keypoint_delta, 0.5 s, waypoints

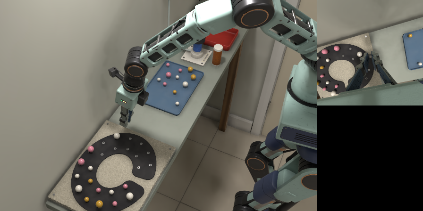R -108 1029 878, -18 98 10, 45 -1 89, 12. Base. Camera 1108, 0 74 67, 100 0 0

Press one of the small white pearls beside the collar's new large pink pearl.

R435510414504500507492501486 B500500500
